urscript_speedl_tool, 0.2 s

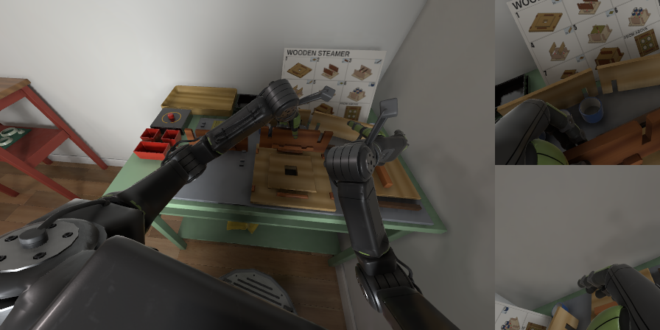R 335 295 361, 23 27 93, 96 10 -27, 96, tips 15 -12 123, 21 106 124, 4 106 125, -13 107 122, -28 104 102. L 163 390 459, 32 95 -4, -10 -1 -99, 7, tips 15 -36 124, 24 -57 125, 5 -57 125, -10 -42 56, -22 -42 51. Base. Head 20 51. Camera 521, 0 78 63, 100 0 0

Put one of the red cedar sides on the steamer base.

speedl(in_tool([0.000, -0.002, -0.001, 0.00, 0.00, 0.00]), a=5) # right
rq_move(0) # right
set_thumb([0.000, 0.000, 0.000]) # right
set_index([0.000, 0.000, 0.000]) # right
set_middle([0.000, 0.000, 0.000]) # right
set_ring([0.000, 0.000, 0.000]) # right
set_little([0.000, 0.000, 0.000]) # right
speedl(in_tool([-0.010, 0.000, 0.035, 0.00, 0.00, 0.00]), a=5) # left
rq_move(255) # left
set_thumb([0.000, 0.000, 0.000]) # left
set_index([0.000, 0.000, 0.000]) # left
set_middle([0.000, 0.000, 0.000]) # left
set_ring([0.000, 0.000, 0.000]) # left
set_little([0.000, 0.000, 0.000]) # left
set_base([0.000, 0.000, 0.00])
set_head([0.00, 0.00])
